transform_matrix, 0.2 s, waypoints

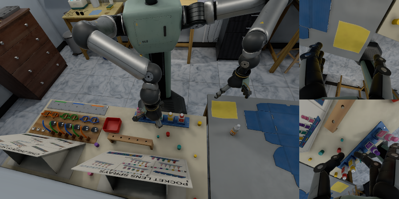R 561 -28 902, -5 -3 -100, -84 -53 6, 24, tips 0 -21 145, 23 100 132, 0 20 147, -23 102 129. L 419 393 889, -1 0 -100, 4 -100 0, 126, tips 0 76 145, 23 -74 147, 0 -74 147, -23 -74 147. Base. Camera 916 24 1557, -60 -9 -79, 1 99 -12
right matrix: 0.535 -0.843 -0.051 0.561 -0.845 -0.535 -0.026 -0.028 -0.006 0.057 -0.998 0.902; gripper: 0.024; thumb: 0.000 -0.021 0.145; index: 0.023 0.100 0.132; middle: 0.000 0.020 0.147; ring: -0.023 0.102 0.129
left matrix: 0.999 0.045 -0.006 0.419 0.045 -0.999 0.004 0.393 -0.006 -0.004 -1.000 0.889; gripper: 0.126; thumb: 0.000 0.076 0.145; index: 0.023 -0.074 0.147; middle: 0.000 -0.074 0.147; ring: -0.023 -0.074 0.147
base: 0.000 0.000 0.000

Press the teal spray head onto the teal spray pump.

right matrix: 0.712 -0.701 -0.036 0.579 -0.702 -0.712 -0.030 -0.022 -0.004 0.047 -0.999 0.863; index: 0.023 0.103 0.128; ring: -0.023 0.102 0.130
left matrix: 0.999 0.045 -0.006 0.418 0.045 -0.999 0.004 0.393 -0.006 -0.004 -1.000 0.890
